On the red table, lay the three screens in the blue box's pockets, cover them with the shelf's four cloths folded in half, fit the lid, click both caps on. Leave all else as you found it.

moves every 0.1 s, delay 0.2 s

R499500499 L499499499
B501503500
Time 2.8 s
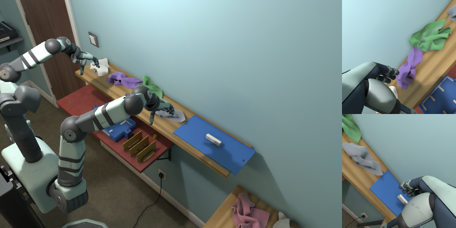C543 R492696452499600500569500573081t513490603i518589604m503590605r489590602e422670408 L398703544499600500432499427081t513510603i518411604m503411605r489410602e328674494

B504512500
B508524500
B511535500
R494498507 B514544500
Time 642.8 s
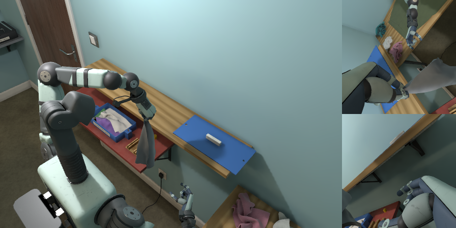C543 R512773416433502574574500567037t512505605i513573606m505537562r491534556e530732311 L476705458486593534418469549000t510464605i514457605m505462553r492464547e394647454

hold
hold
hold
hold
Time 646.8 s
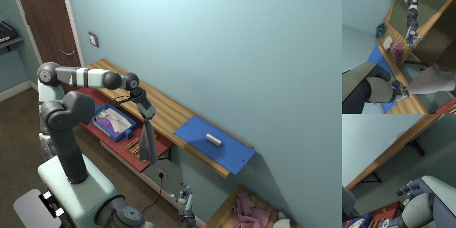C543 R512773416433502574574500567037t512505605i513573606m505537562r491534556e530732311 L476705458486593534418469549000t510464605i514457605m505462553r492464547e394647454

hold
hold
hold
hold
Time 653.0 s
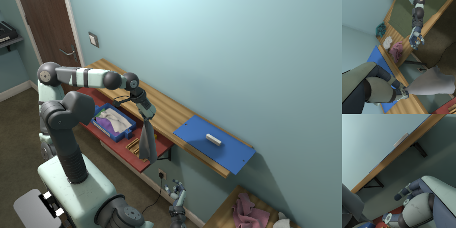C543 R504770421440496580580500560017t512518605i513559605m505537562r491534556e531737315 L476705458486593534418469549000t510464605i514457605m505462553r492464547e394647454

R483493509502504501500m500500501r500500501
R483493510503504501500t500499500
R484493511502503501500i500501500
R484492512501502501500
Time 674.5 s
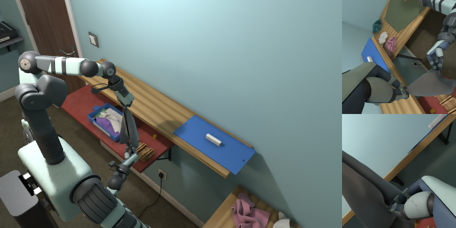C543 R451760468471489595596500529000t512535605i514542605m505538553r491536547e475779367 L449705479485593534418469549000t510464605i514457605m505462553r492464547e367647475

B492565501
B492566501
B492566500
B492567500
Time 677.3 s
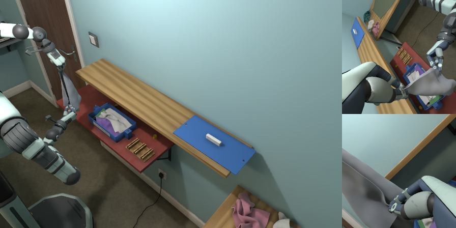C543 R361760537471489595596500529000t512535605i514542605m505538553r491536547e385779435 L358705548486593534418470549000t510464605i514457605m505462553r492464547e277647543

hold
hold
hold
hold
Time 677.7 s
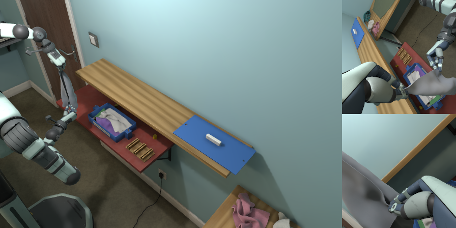C543 R361760537471489595596500529000t512535605i514542605m505538553r491536547e385779435 L358705547486593534418470549000t510464605i514457605m505462553r492464547e277647543

hold
hold
hold
hold
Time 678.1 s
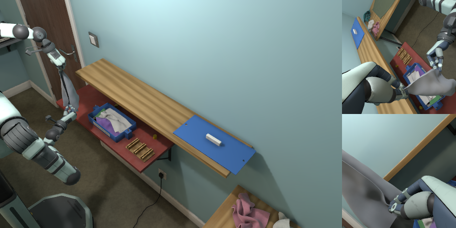C543 R361760537471489595596500529000t512535605i514542605m505538553r491536547e385779435 L358705547486593534418470549000t510464605i514457605m505462553r492464547e277647543

hold
hold
hold
hold
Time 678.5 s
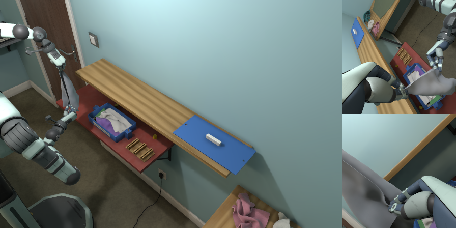C543 R361760537471489595596500529000t512535605i514542605m505538553r491536547e385779435 L358705547486593534418470549000t510464605i514457605m505462553r492464547e277647543

hold
hold
hold
hold
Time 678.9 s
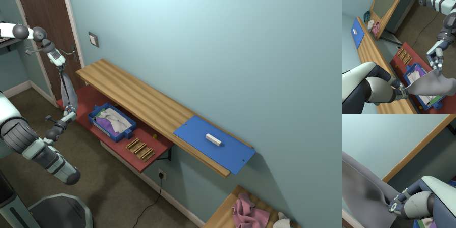C543 R361760537471489595596500529000t512535605i514542605m505538553r491536547e385779435 L358705547486593534418470549000t510464605i514457605m505462553r492464547e277647543

hold
hold
hold
hold
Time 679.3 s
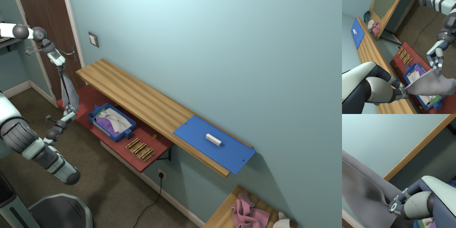C543 R361760537471489595596500529000t512535605i514542605m505538553r491536547e385779435 L358705547486593534418470549000t510464605i514457605m505462553r492464547e277647543

hold
hold
hold
hold
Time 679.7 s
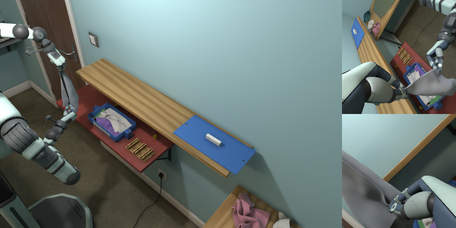C543 R361760537471489595596500529000t512535605i514542605m505538553r491536547e385779435 L358705547486593534418470549000t510464605i514457605m505462553r492464547e277647543

hold
hold
hold
hold
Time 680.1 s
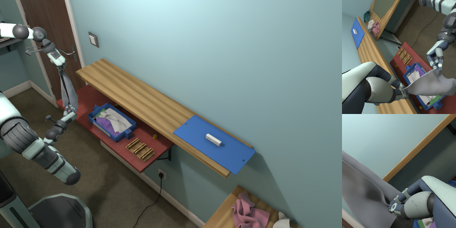C543 R361760537471489595596500529000t512535605i514542605m505538553r491536547e385779435 L358705547486593534418470549000t510464605i514457605m505462553r492464547e277647543

hold
hold
hold
hold
hold
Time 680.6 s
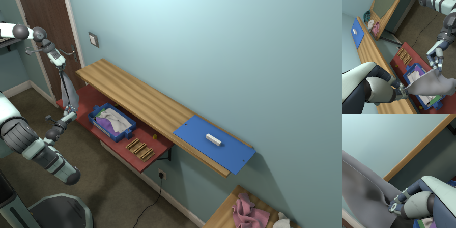C543 R361760537471489595596500529000t512535605i514542605m505538553r491536547e385779435 L358705547486593534418470549000t510464605i514457605m505462553r492464547e277647543

hold
hold
hold
hold
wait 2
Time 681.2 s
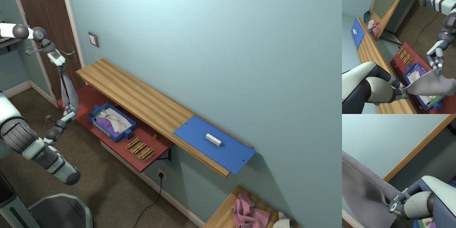C543 R361760537471489595596500529000t512535605i514542605m505538553r491536547e385779435 L358705547486593534418470549000t510464605i514457605m505462553r492464547e277647543

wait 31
R501499499499500499500 L499500500500499499500
R503499498498499498500 L499502501499497499500
R506500498497499497500 L499504502499496498500
R510500497495499495500 L499507504498494496500
R512499496494498493500 L499508506497492495500
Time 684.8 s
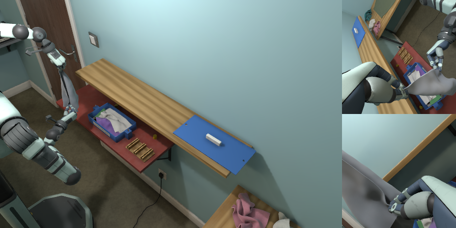C543 R362760537470491595595499530000t512535605i514542605m505538553r491536547e386778435 L358706548486593533417471547000t510464605i514457605m505462553r492464547e276647543

R513499496493498493500 L499510507497490495500
R515499496492498492500t506533481 L499511507498489494500
R516500495491498492500 L499511507497489494500
R516500495491498492500 L499511507497489494500
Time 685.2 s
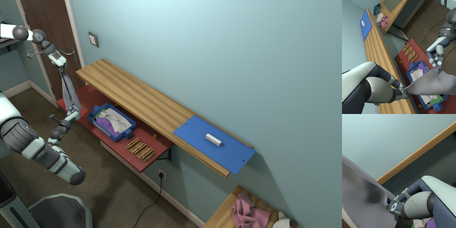C543 R367760536468502595594493533000t511535605i514542605m505538553r491536547e394774432 L358709550488595528410478538000t511464605i514457605m505462553r492464547e273650547

R515499496492498492500 L499511507497489494500
R515498496492497492500 L499511507497489494500
R514499496491497492500 L500512507497490494500
R514499497491498492500 L500512507497490494500
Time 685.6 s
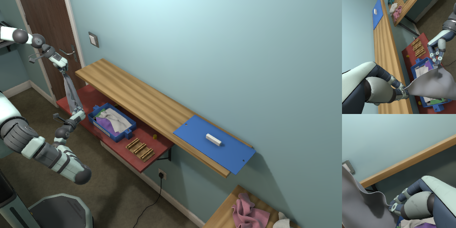C543 R374761534466518592592486537000t511535605i514542605m505538553r491536547e403766428 L359715554493597522403487523000t511464605i514457605m505462553r492464547e270653552

R513498497492498492500 L500512506497489494500
R513497497492497492500e515476490 L499512506497489494500
R513498497492497492500 L499513506497489494500
R513498497491497492500 L500514506497489494500
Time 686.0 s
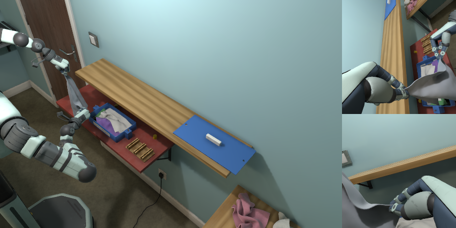C543 R380761533466534588589480542000t511536604i514542605m505538553r491536547e411756425 L359720557498599517400497507000t511464605i514457605m505462553r492464547e268656556

R512497497491498492500 L500514505497489494500
R511497496492498492500 L500513505497489494500
R510497496492497492500 L499514504497490494500
R510497496491497492500t507532481 L499515502497490494500
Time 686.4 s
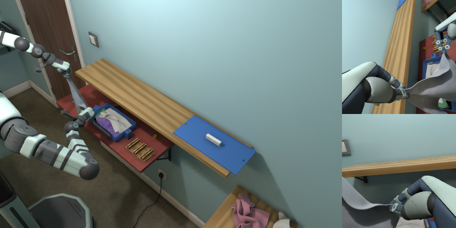C543 R387760532468549581584476548000t510536604i514542605m505538553r491536547e417744421 L360727559505599513401506490000t511465605i514457605m505462553r492464547e267659559

R509496497491498491500 L499515502497489493500
R509496497491498491500 L499515502497489494500
R509497496491497492500 L499515502497489494500
R509497496491497492500 L500515502497489494500
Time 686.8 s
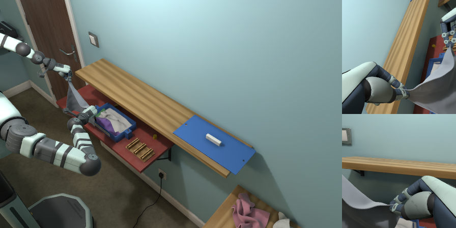C543 R392759530472562573579472555000t510536604i514542605m505538553r491536547e420734419 L360733561512599509404514474000t511465605i514457605m505462553r492464547e267662562

R507497496491498492500 L500515500497489494500
R506496496491498492500 L499516499497489494500e514506507
R505496496491497492500 L499516499497490494500
R505496497491497492500 L499517498497490494500
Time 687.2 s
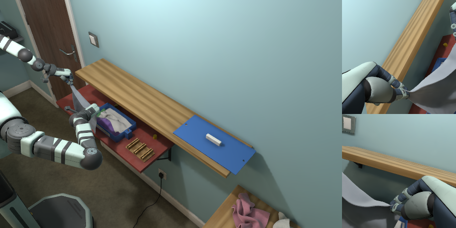C543 R396758529478574563573470561000t510536604i515542605m505538553r491536547e423725420 L361740562519598507412521458000t511465605i514457605m505462553r492464547e271663564

R504496497491498492500e504488515 L499517497497489494500
R504495496491498491500 L500517497497489494500
R504495496492498492500 L500516497497490495500
R504496496493498493500 L499514497498491495500
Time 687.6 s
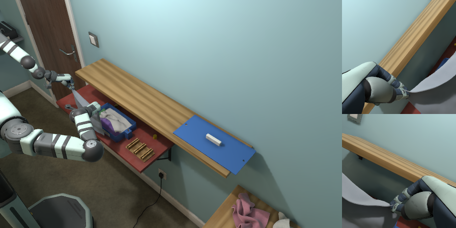C543 R399757527485584552567469567000t509537604i515542605m505538553r491536547e424718425 L361748561527596507422526443000t512465605i514458605m505462553r492464547e279665565

R503496497494498494500 L499511497498493496500
R501497498495499496500 L499508498499495497500
R500498499497500498500 L499504499499496498500
L499502499
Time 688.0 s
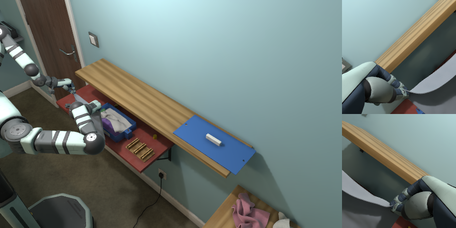C543 R401755526493590543562470573000t509537604i515542605m505538553r491536547e425713430 L361754560533594507432529433000t512465605i514458605m505462553r492464547e290665564

R498499499499500499500
hold
hold
hold
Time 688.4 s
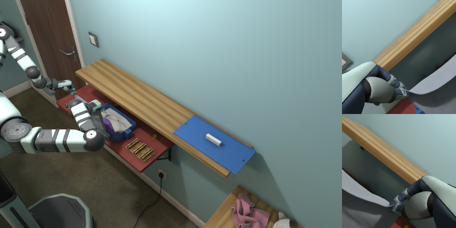C543 R402755525495591540561471574000t509537604i515541605m505538553r491536547e425711432 L362755560534594508435530430000t512465605i514458605m505462553r492464547e293665563

hold
hold
hold
L499499498
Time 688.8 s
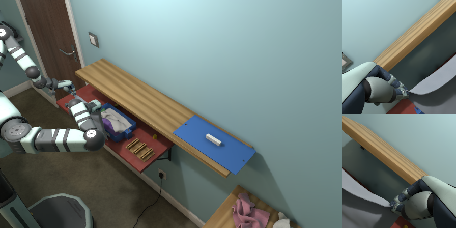C543 R401755525495591540561471574000t509537604i515541605m505538553r491536547e425711432 L362755560534594508435530430000t512465605i514458605m505462553r492464547e293665563

hold
hold
hold
hold
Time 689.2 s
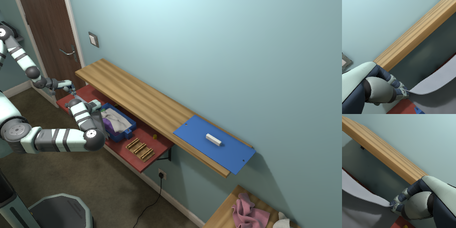C543 R401755525495591540561471574000t509537604i515541605m505538553r491536547e425711432 L362755560534594508435530430000t512465605i514458605m505462553r492464547e294665562

hold
hold
hold
hold
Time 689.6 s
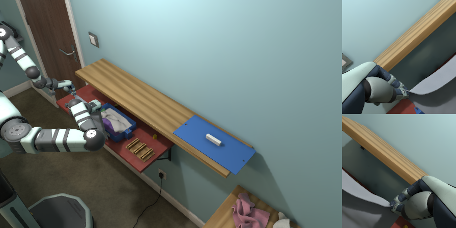C543 R401755525495591540561471574000t509537604i515541605m505538553r491536547e425711432 L362755560534594508435530430000t512465605i514458605m505462553r492464547e294665562

hold
hold
hold
hold
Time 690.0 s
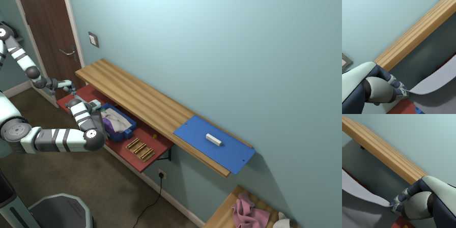C543 R401755525495591540561471574000t509537604i515541605m505538553r491536547e425711432 L362755560534594508435530430000t512465605i514458605m505462553r492464547e294665562

R499500500
R499504500e500507498 L499504499e499506501
R499511499e500515498 L499512500e499514501
R499519499e500521498 L499519500e501521501
R498524500e500524498 L499524499e503524502
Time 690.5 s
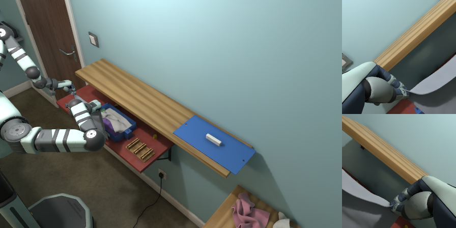C543 R401756526495591540561471574000t509537604i515541605m505538553r491536547e425712432 L362756560534594508435530430000t512465605i514458605m505462553r492464547e294666562

R499522500500500500500e500522499 L499522499e502523502
R499519500e500520499 L499519499e500521501
R498517499e500519499 L499518499e499520501
R498516499e500518500 L499516499e498519500
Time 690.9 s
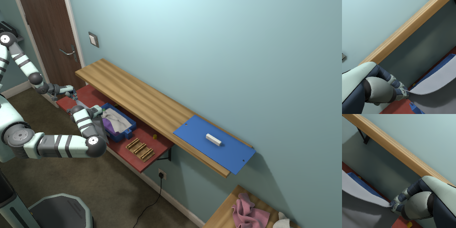C543 R401766525495591540561471574000t509537604i515541605m505538553r491536547e425722432 L362766560534594508435530430000t512465605i514458605m505462553r492464547e295675563

R499510500e500514501 L499511499e495515499
R499503500
hold
hold
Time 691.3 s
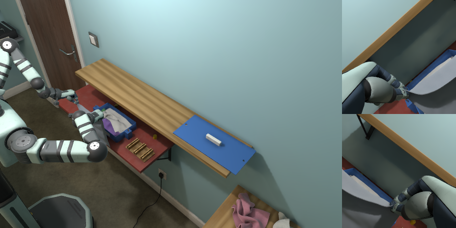C543 R402773525495591541561470574000t509537604i515541605m505538553r491536547e425729432 L362773560534594508435530430000t512465605i514458605m505462553r492464547e294683563

hold
L499500500
hold
hold
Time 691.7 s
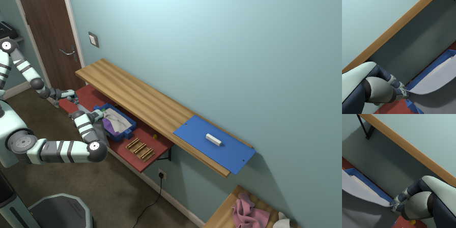C543 R401773525495591540561471574000t509537604i515541605m505538553r491536547e425729432 L362773560534594508435530430000t512465605i514458605m505462553r492464547e294683562

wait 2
R499499500
R499499501500500499500 L500499500
R501499503500500498500 L502499503
R503500505499501497500 L503500506501500499500
R506500508498502496500 L505500509
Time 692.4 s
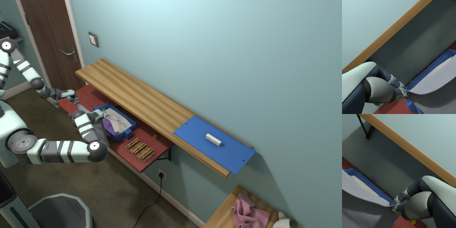C543 R402773526496591540561470574000t509537604i515541605m505538553r491536547e425729432 L362773560534594508435530430000t512465605i514458605m505462553r492464547e293683562

R508500511498502495500 L507500511501500499500
R509501512499501495500 L509501512501500498500
R509503512500501496500 L510503512502500498500
R510504511501501497500 L510504512502500498500
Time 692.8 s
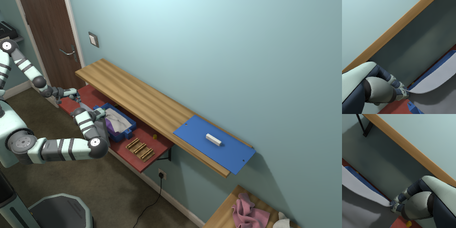C543 R405773529501592539561468573000t509537604i515541605m505538553r491536547e425728437 L365773564535593509435531430000t512465605i514458605m505462553r492464547e292685565

R510504511501500498500 L510504512502500498500
R510505512502500498500 L510505512502500498500
R509506512502500498500 L510506511
R509507511502500498500 L510507511501500498500
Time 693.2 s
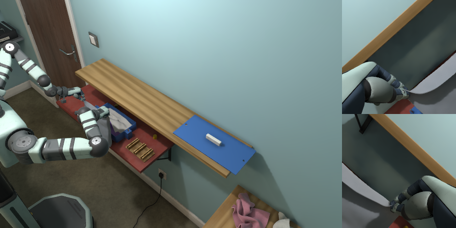C543 R410775535506592539560465572000t509537604i515541605m505538553r491536547e425730439 L369775570538592511436535431000t512465605i514458605m505462553r492464547e291690568

R509508511 L509508511502500498500
R509508511502500499500e499513501 L509508511502500498500
R509507511502500498500 L510507510502500498500
R510507510502500498500 L509507510
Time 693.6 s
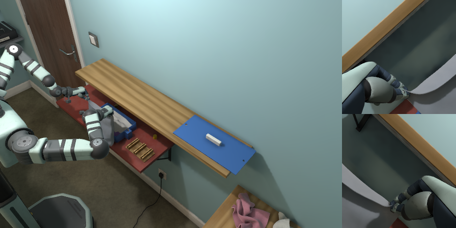C543 R414778540508591541559462572000t509537604i515541605m505538553r491536547e425734439 L374778576539591513437538432000t512465606i514458605m505462553r492464547e293695571

R509507511502500499500 L509507511501500498500
R509507511502500499500 L510507511501500498500
R509506512 L510507511501500499500
R510507512501500499500 L510507512501500499500e508511502
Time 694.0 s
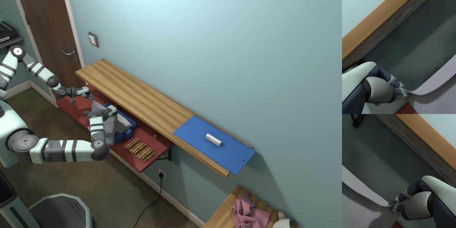C543 R419782545510590543558459571000t509537604i515541605m505538553r491536547e425738440 L379782581541590515438540433000t512465606i514458605m505462553r492464547e295699573

R510506511 L510506512e506512503
R510506511501500499500 L510505511501500499500
R510506512 L510506511
R510506512 L510506511
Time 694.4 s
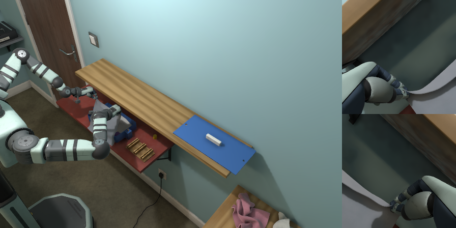C543 R424785551511589544558458570000t509537604i515541605m505538553r491536547e424739444 L384785586543589516438542434000t512465606i514458605m505462553r492464547e298703573

R510505512501500500500 L510506512
R510505511 L510505512501500499500
R510506511 L510506511
R509505511e496507513 L509505511
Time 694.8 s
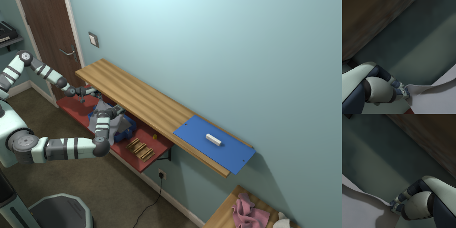C543 R429788557511588545557457570000t509537604i515541605m505538553r491536547e423740448 L389788592543589517438542434000t512465606i514458605m505462553r492464547e301706573

R508504510 L508504510
R507503508 L507503508
R505502505501500499500 L504503505
R502501503 L502501503
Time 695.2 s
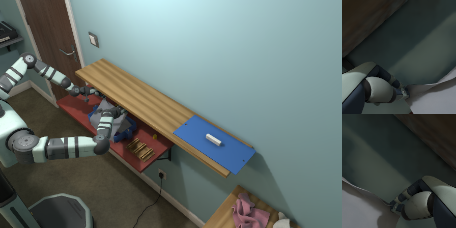C543 R433791562511588545557457570000t509537604i515541605m505538553r491536547e422742452 L393791597543588518438543434000t512465606i514458605m505462553r492464547e305710573

R500500501
L499499500
hold
hold
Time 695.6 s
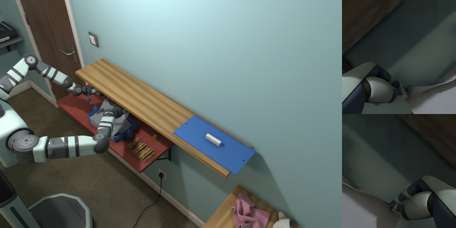C543 R435792564512588546557456569000t509537604i515541605m505538553r491536547e422743454 L395792599543588518438543434000t512465606i514458605m505462553r492464547e306711573

hold
hold
hold
hold
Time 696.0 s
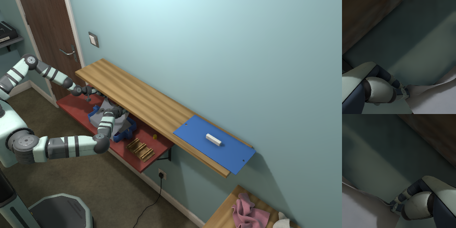C543 R435792564512588546557456569000t509537604i515541605m505538553r491536547e421743454 L395792599543588518438543434000t512465606i514458605m505462553r492464547e306711573

hold
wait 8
R500500501 L500500500
R501503503 L501502503
R501505505 L502505506
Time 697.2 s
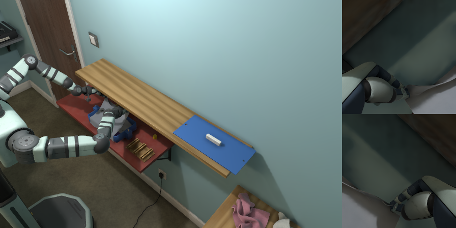C543 R435792564512588546557456569000t509537604i515541605m505538553r491536547e422743454 L395792599543588518438543434000t512465606i514458605m505462553r492464547e306711573

R503507508500500499500 L503508508501500499500
R504509510 L504510509
R504509508501500499500 L504508508501500498500
R503506506 L503506506
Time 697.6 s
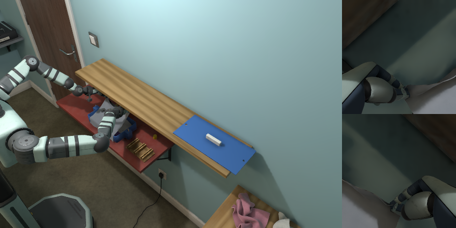C543 R436794566512588546557456569000t509537604i515541605m505538553r491536547e420744457 L396794601544588518439544434000t512465606i514458605m505462553r492464547e307714573

R501502502501501499500 L501503503
R500500500 L500501500
hold
hold
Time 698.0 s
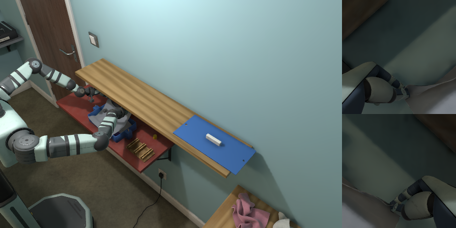C543 R438797569513587547557455569000t509537604i515541605m505538553r491536547e419746460 L398797604545587519439545435000t512465606i514458605m505462553r492464547e309717573

L499499500
hold
hold
hold
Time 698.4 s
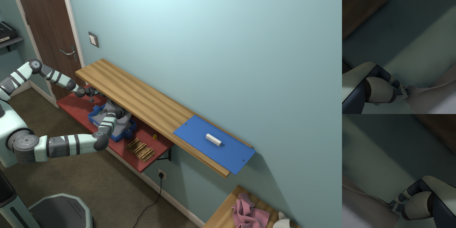C543 R438797569514587547557454568000t509537604i515541605m505538553r491536547e419746460 L398797605545587519439546435000t512465606i514458605m505462553r492464547e309718573

hold
R499500500 L500499500
R500500501 L501500502501500500500
R501501501501499499500 L503501503501500499500
R502501502 L504502505501500499500
R502502503501500499500 L505502506501500499500
